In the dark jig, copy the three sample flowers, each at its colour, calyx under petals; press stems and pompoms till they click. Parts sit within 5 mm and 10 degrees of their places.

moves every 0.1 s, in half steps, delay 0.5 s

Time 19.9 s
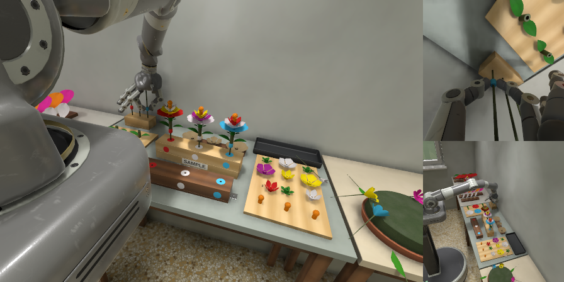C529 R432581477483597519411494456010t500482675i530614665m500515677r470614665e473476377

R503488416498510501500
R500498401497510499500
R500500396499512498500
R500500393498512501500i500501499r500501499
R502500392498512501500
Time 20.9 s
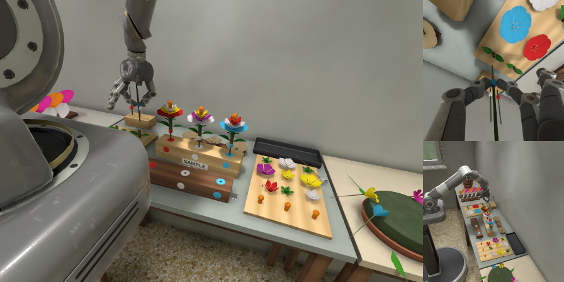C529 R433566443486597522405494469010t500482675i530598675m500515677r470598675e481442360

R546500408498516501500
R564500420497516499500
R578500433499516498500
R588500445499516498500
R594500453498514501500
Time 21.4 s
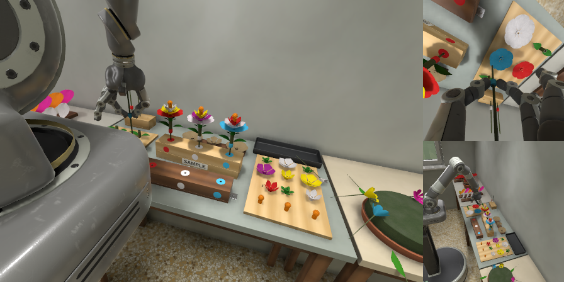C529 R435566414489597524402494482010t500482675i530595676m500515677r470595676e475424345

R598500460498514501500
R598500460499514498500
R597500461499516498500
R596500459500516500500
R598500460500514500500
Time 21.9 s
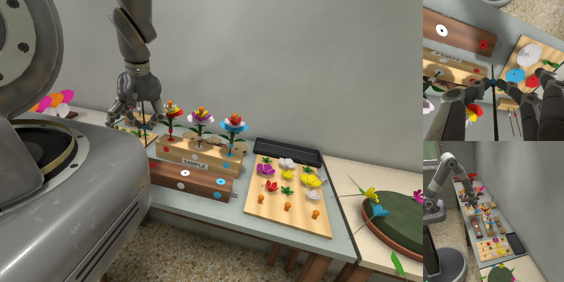C529 R456565394493597525400494498010t500482675i530594676m500515677r470594676e476414331

R598500460499512498500
R596498459499512498500
R595498462500514500500
R593502463500512500500
R585508464499510498500
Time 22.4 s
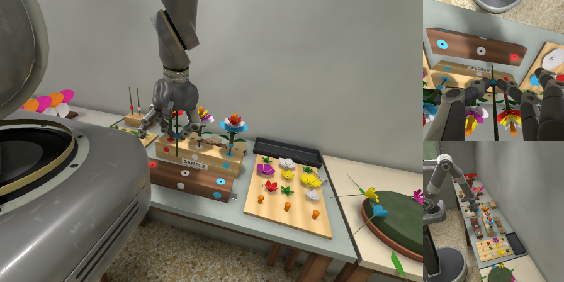C529 R483565383496597526401493512010t500482675i530594676m500515677r470594676e489412319

R556518476499508498500
R527528489
R508524497500502500500
R503512501
hold
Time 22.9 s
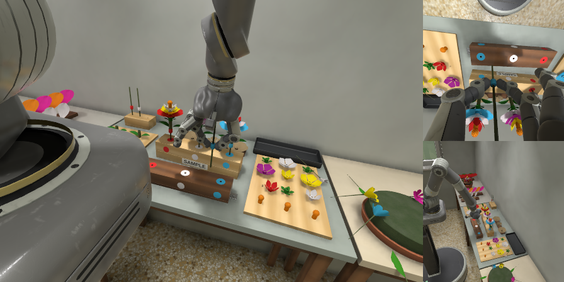C529 R510566372499597526403493523010t500482675i530594676m500515677r470594676e503414305

hold
hold
R499510496
R502518492
R501520494
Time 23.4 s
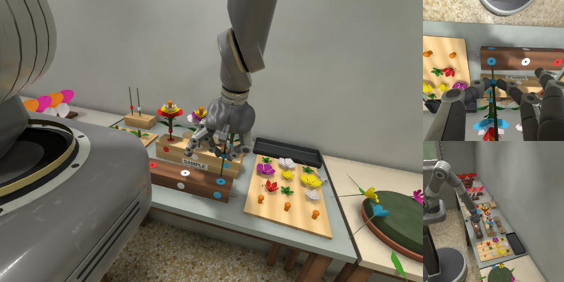C529 R516571370500597526404493526010t500482675i530594676m500515677r470594676e508417306

R501520497
R500526500
R500532500
R498534501
R499532503
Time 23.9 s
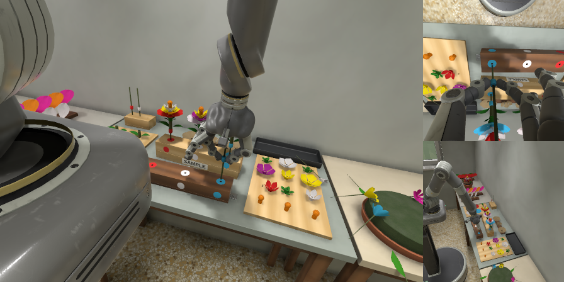C529 R516574369500597525404493527010t500482675i530594676m500515677r470594676e509418308

R500522500
R500508500
R500502500
hold
hold
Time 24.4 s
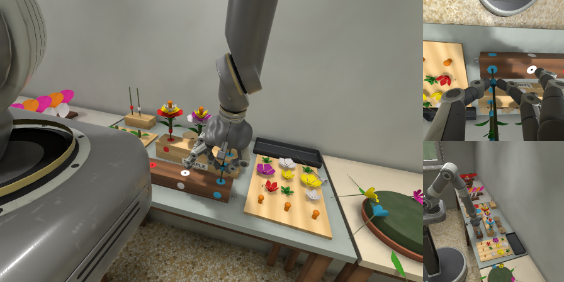C529 R516582369500597525404493526010t500482675i530594676m500515677r470594676e509421317

hold
Rt500503499m500495498
Rt500501500m500499500
Rt500498500m500501500
Rt500497500m500502500
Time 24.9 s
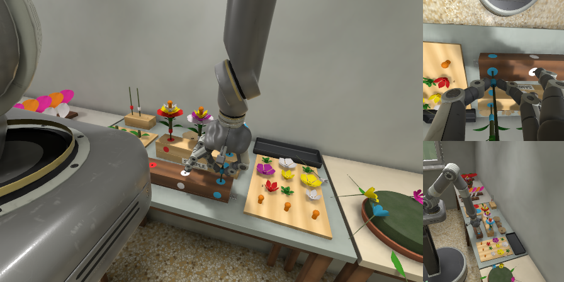C529 R516584369500597526404493526010t500482675i530594676m500515677r470594676e509423321

Rm500502500
Rt500498500i500502499m500502500r500502499
Ri500507497r500507497
Ri500515492m500502500r500515492
R500498500494500502500t500499500i500522487r500522487
R501492502485500506500i500519488r500519488
R502486503478498507500i500515490r500515490
R503482505477498508500i500508493r500508493
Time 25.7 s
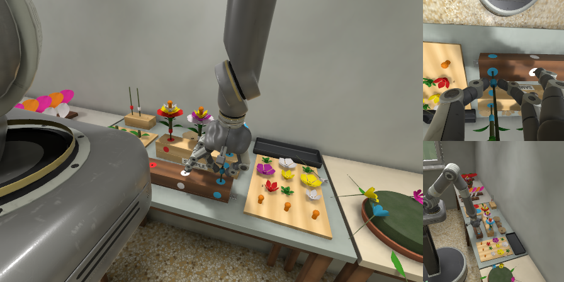C529 R516584369500597525404493526016t500479675i530594676m500518678r470594676e509423321

R501482504475498510500t500499500i500505496r500505496
R501488504481498508500
R499496503491500504500
hold
R500498500
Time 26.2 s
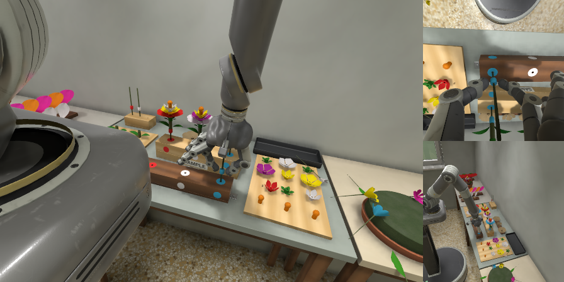C529 R516582369497599516404493527019t500478675i530619661m500520678r470619661e514425316

hold
hold
Rt500501500m500498500
Rt500504500m500496500
Rm500496500
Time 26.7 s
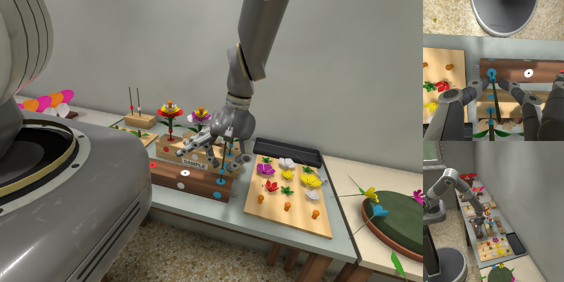C529 R516580369492600502404492527020t500477675i530625657m500520678r470625657e519428315

Rm500496500
Rt500504500m500496500
Rm500496500
Rt500504500m500496500
Rt500504500m500495500
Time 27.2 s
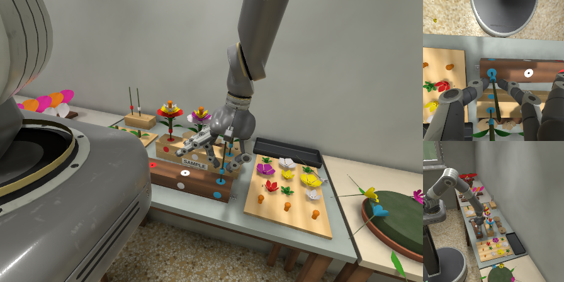C529 R516580369492600502404492527015t500479675i530624657m500518678r470624657e518427315

Rm500495500
Rt500504500m500495500
Rt500502499m500496498
Rt500505497i500496503m500491495r500496503
R500502500t500508496i500492507m500486493r500492507
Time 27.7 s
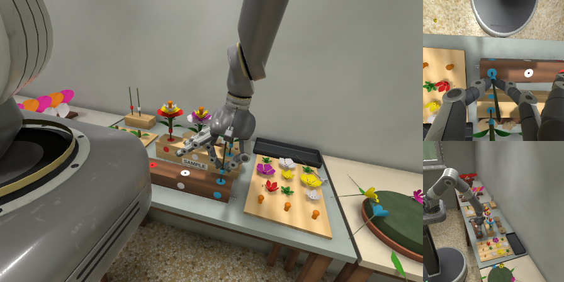C529 R516580369492600502404492527005t500484675i530624657m500512678r470624657e518427315

R500508500i500492506m500487494r500492506
R500514500t500508497i500492506r500492506
R500518500i500492506r500492506
R500524500i500492505r500492505
R500530500i500492505m500487495r500492505
R502536499t500506498i500492505m500489497r500492505
R499536498t500502500i500494503m500494500r500494503
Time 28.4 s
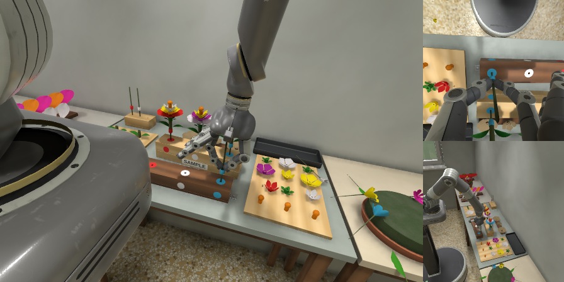C529 R516580369492600502404492527000t500486675i530618663m500509677r470618663e519428315

R499536498i500498501r500498501
Ri500503498r500503498
Ri500506497r500506497
hold
R499526498i500503498r500503498
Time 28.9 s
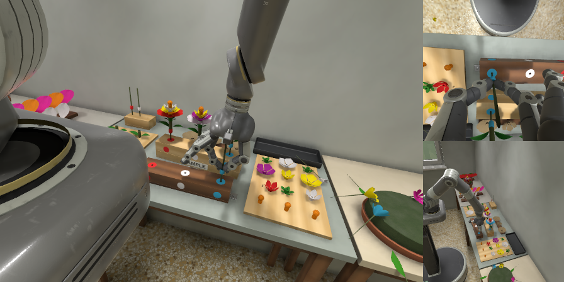C529 R516581370492600503404492527000t500487674i530606671m500510675r470606671e519429316

R499514498
R499502498
R499494498i500502499r500502499
R500494500m500493498
R500496500t500504499i500499500m500491497r500499500
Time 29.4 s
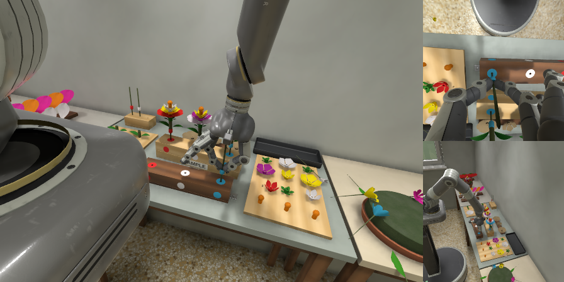C529 R516581370492600503404492527000t500487674i530608670m500510675r470608670e519429316

Rt500505498i500498501m500490496r500498501
Rt500507497i500497502m500489495r500497502
Ri500494503m500488494r500494503
Rt500508497i500494504m500487494r500494504
R502496499t500509497i500494503m500486494r500494503
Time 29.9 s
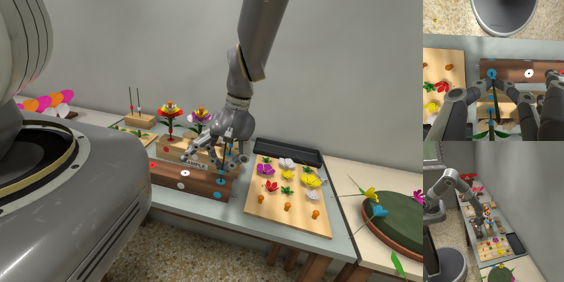C529 R516580369492600502404492527001t500486675i530609669m500510678r470609669e519428315

R503496501i500493503r500493503
Ri500495502m500485493r500495502
Ri500495502r500495502
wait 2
Rt500505498m500490496
Rt500501500i500501500m500498500r500501500
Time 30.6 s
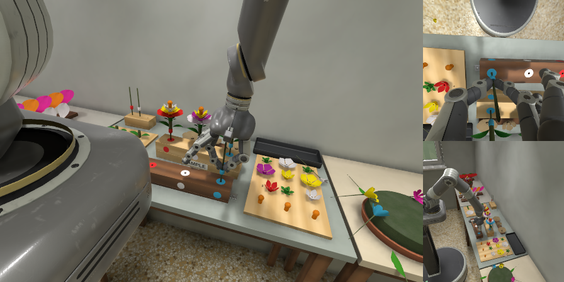C529 R516580369492600502404492527000t500487675i530600674m500510678r470600674e519428315

Rt500499500m500501500
Rt500497500i500501499m500502500r500501499
Rt500496500m500503499
Rt500493500i500506497m500506499r500506497
Rt500493500i500514493m500508499r500514493
R499500498i500520488r500520488
Ri500519487r500519487
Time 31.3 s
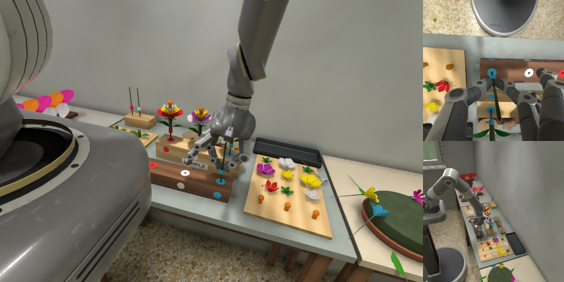C529 R516580370492600502404492527003t500486676i530597675m500512679r470597675e519428315

Ri500513490r500513490
R500492500i500508493r500508493
R500472500i500505496r500505496
R500448500500496500500
R499430498502494499500
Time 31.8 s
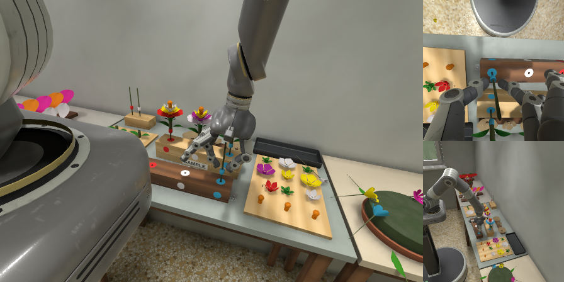C529 R516580369492600502404492527018t500478676i530612666m500520678r470612666e518427315

R498418501503494501500
R497414502503492501500
R493416507503490501500
R482418520503490501500
R469424536503490501500
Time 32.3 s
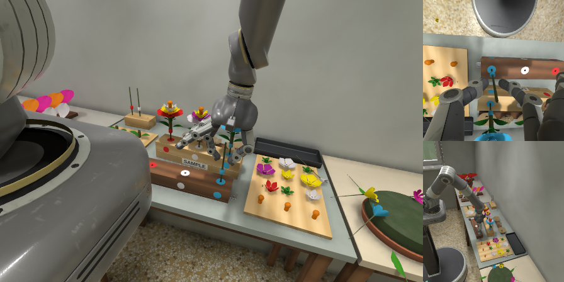C529 R516571370492600502403492525020t500478676i530625657m500521678r470625657e516424311

R454442553503490501500
R443462565503490501500
R435484575504488499500
R430498579504486499500
R428504580504486499500
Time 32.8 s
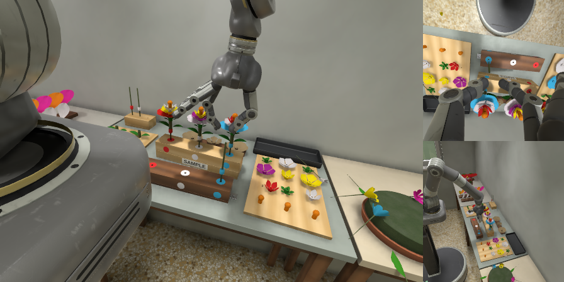C529 R514548373493600505402492516020t500478676i530625657m500521678r470625657e504412299

R430506579506486501500
R430506579507486500500
R430506579507486500500
R430506579507486500500
R431506580506486501500
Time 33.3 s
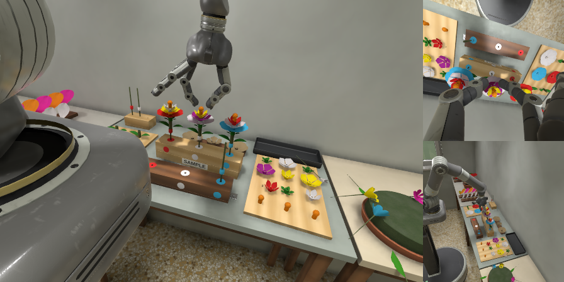C529 R496541392493599507400493505020t500478676i530625657m500521678r470625657e499412306

R430504579506486501500
R430506579507486500500e489536563
R430506579507486500500e488538564
R430504579506488501500
R431504580507488500500
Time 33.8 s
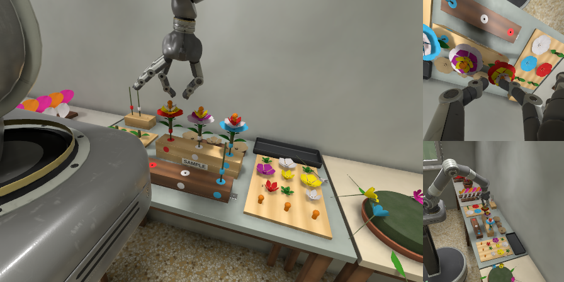C529 R477543414492599511401493491020t500478676i530625657m500521678r470625657e500419324

R430506579507486500500
R430506579507486503500
R430506579507488503500
R433506579506488501500
R430506579506488501500
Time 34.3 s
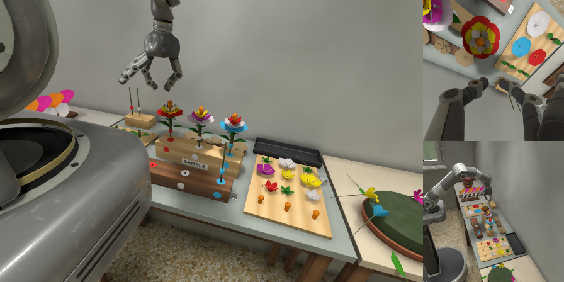C529 R457544437490598514403493478020t500478676i530625657m500521678r470625657e495430343

R430506579506490501500
R433508577506490501500
R438512573506490501500
R450520558506492501500
R474528532506496501500
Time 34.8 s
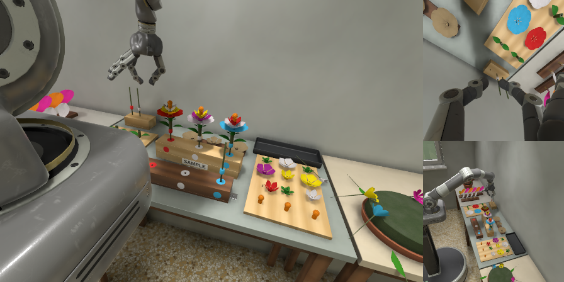C529 R437546459486598516407493465020t500478676i530625657m500521678r470625657e484444361

R493528512
R502516503503500501500
R501506502
hold
hold
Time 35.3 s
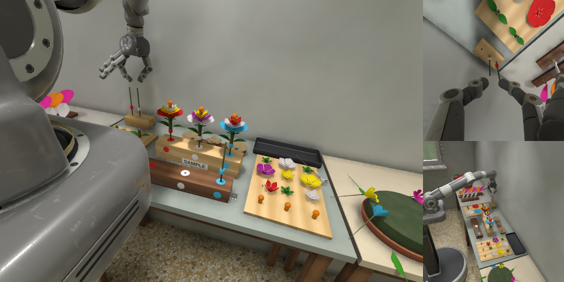C529 R420550478484597518410493457020t500478676i530625657m500521678r470625657e467463374

hold
R505520504504500502500t500496500m500503500
R509540506507500503500
R508556504508500504500e532520500
R504560502511498505500
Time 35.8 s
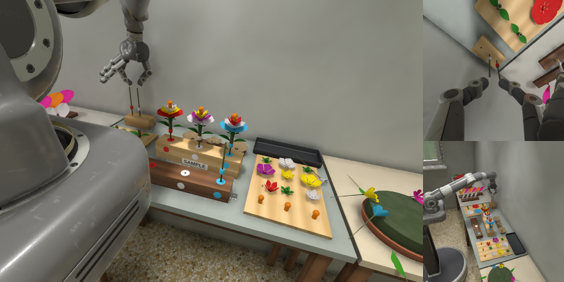C529 R420554479484597519410494457020t500478676i530625657m500521678r470625657e466466375

R502562499511498505500
R499560498507500503500
R500560500
R500560500
R500552500
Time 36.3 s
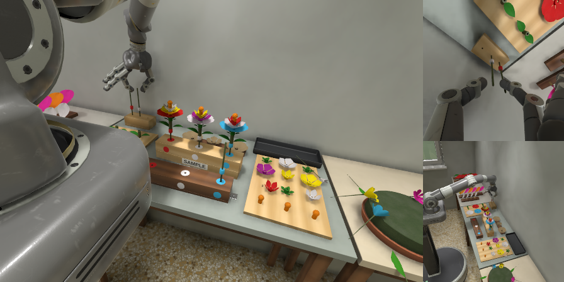C529 R421563480481595524410493456026t500474676i530625657m500524678r470625657e470468376

R502538499
R502520499
R500510500
R500502500
hold
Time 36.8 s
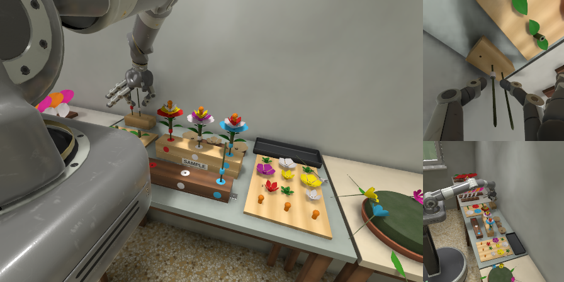C529 R421580480480594527411494456027t500474676i530625657m500524678r470625657e472476377

hold
hold
R500502500t500504500m500497500
R498502501t500505500m500496500
Rt500505500m500496500
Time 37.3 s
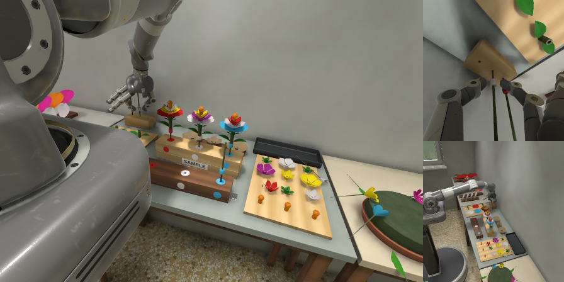C529 R421585480480594528411494456027t500474676i530625657m500524678r470625657e472479378

Rt500505500m500496500
Rt500505500m500496500
Rt500505500m500496500
Rt500505500m500496500
Rt500501500m500499500
Rt500503499i500498502m500495498r500498502
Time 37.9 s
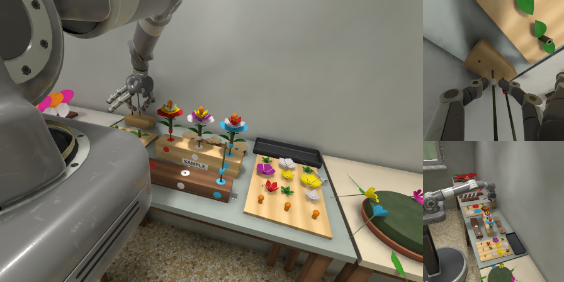C529 R421585480480594528411494456019t500478676i530625657m500520678r470625657e472480378

Rt500506497i500493506m500490496r500493506
Rt500507496i500493506m500488495r500493506
R500496500t500507497i500492506m500489496r500492506
R500478500t500507497i500492506m500489496r500492506
R500460500i500492506r500492506
R502448499i500492505r500492505
R502446496i500492505r500492505
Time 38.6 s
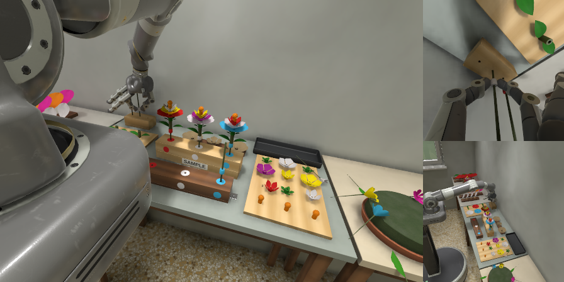C529 R421585480480594528411494456011t500482676i530622659m500517678r470622659e472480378

R504446485i500492505r500492505
R505450465i500492505r500492505
R510468436i500492504r500492504
R515488408e550428459
R519498396
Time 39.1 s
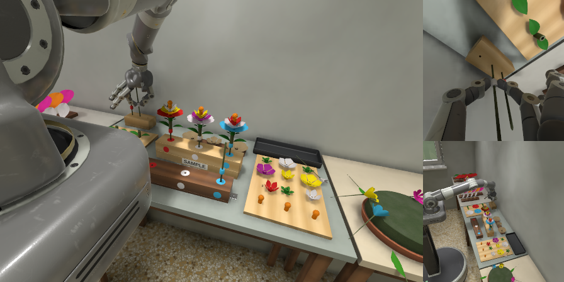C529 R421577480480594528411494456010t500483675i530610668m500516677r470610668e472475377

R517498394498502501500i500497501r500497501
R517500394498502501500
R517500394
R519500396
R519500396
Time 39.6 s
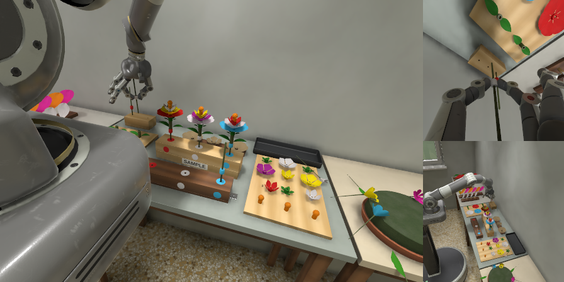C529 R423567466480594528410494456010t500483675i530598675m500516677r470598675e480457369

R521500396
R524498397
R535498402497502499500
R548500407
R561500415
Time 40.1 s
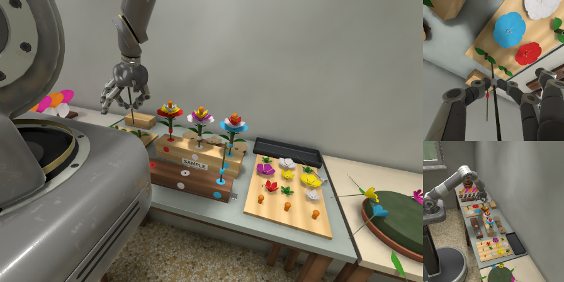C529 R429567436480594529410494457010t500483675i530595676m500516677r470595676e486438355

R572500425500500500500
R582500435
R590500444
R594500450e569500441
R596500452e562500439
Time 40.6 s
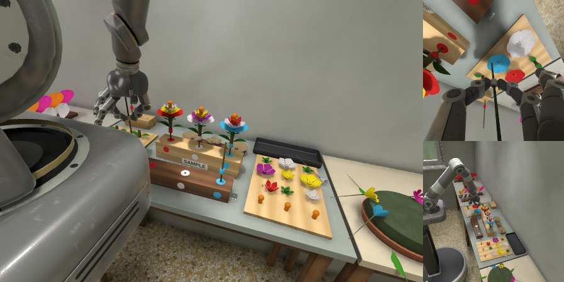C529 R437566408480594529410494458010t500483675i530595676m500516677r470595676e485422340

R594500453498502501500e561504432
R594500453e558508429
R591504455e558512432
R580510461e552516441
R551522475e532518476
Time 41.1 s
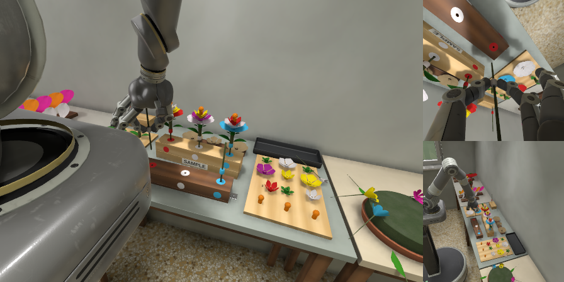C529 R461566390480594529410494458010t500483675i530595676m500516677r470595676e498417323

R522528490e512514511
R504522499e502506521
R503510501e497500514
R502502499e496498505
Re497498502
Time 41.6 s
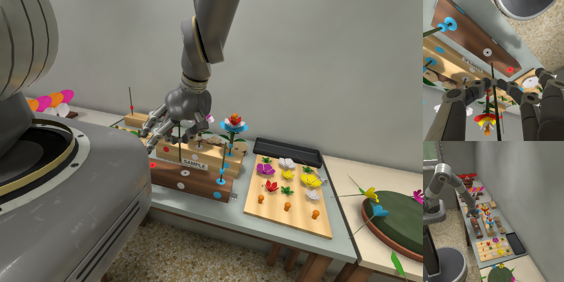C529 R486567377480594529409493459010t500483675i530595676m500516677r470595676e515420304

Re498498501
hold
R500502500
R499510498
R497516499
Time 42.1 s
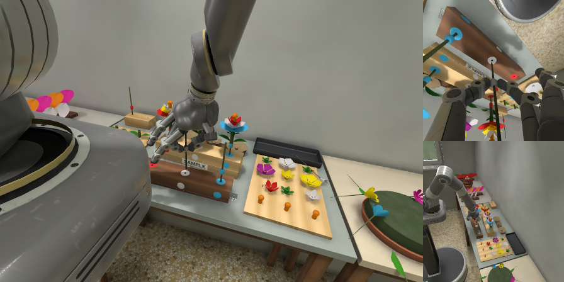C529 R489571376480594529409493458010t500483675i530595676m500516677r470595676e517423306

R497518502
R498518501
R502524499
R502532499
R503534501
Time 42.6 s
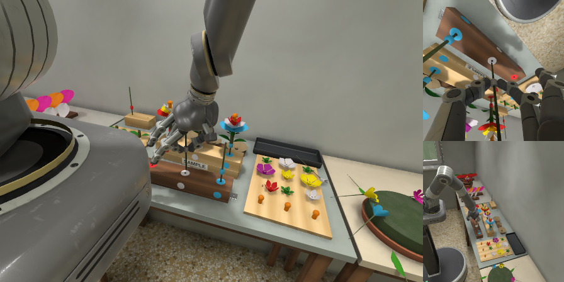C529 R489572376480594528409493459010t500483675i530595676m500516677r470595676e517423307

R503530501
R502518499
R500508500
hold
hold
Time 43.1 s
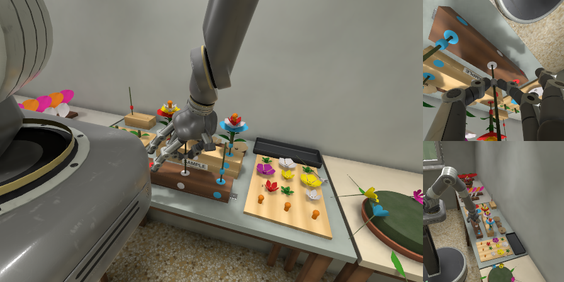C529 R489579376480594529409493458010t500483675i530595676m500516677r470595676e517426315

hold
hold
hold
R499502498
hold
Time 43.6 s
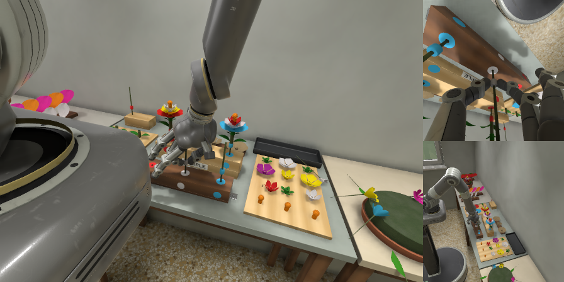C529 R489584376480594529409493459010t500483675i530595676m500516677r470595676e517428320

hold
Rt500505498m500492497
Rt500502499m500497499
Rt500499500m500501500
Rt500498500m500502500
Rt500497500m500503500
Rt500498500
Rm500501500
Rt500498500i500512494m500501500r500512494
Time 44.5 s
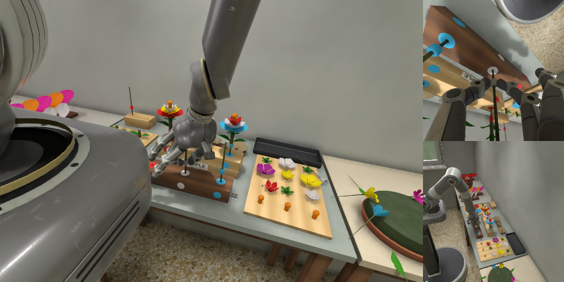C529 R489584376480594529409493459010t500482675i530595676m500516677r470595676e516428320

R501500502499500498500i500520489r500520489
R499494503488500493500i500520488r500520488
R498486504476498490500i500516489r500516489e474488515
R496484505471498489500i500511491r500511491e478492515
R499486506471498489500i500507494r500507494e475496524
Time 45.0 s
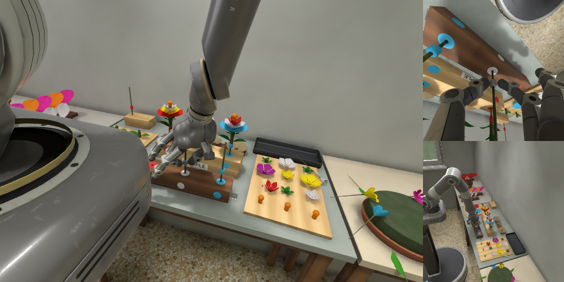C529 R489584376480594528409493459017t500479676i530595676m500519677r470595676e516428320

R498486504472498490500i500503497r500503497
R496486505474498491500i500505496r500505496
R498492504484498494500
R498498501
Ri500501499r500501499
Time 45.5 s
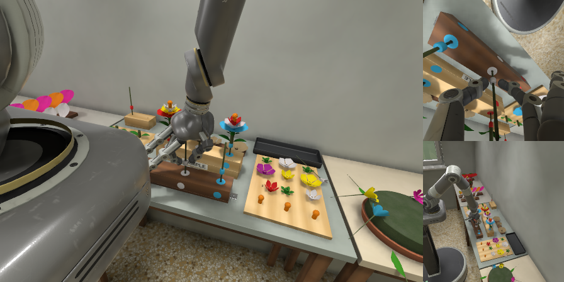C529 R489582376486598514409493459019t500478676i530621660m500520677r470621660e511426323

hold
hold
hold
hold
Rt500504500m500497500
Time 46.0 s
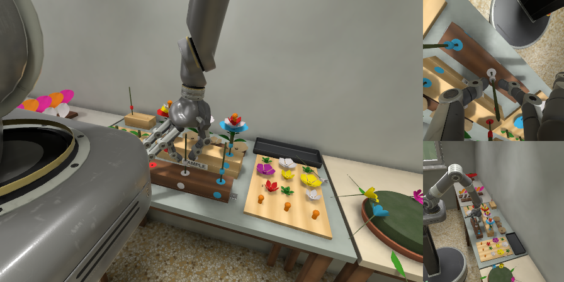C529 R488579377492600496409491459019t500478676i530625657m500520677r470625657e507426329

hold
Rt500504500m500496500
Rt500504500m500496500
Rt500504500
Rt500504500m500496500
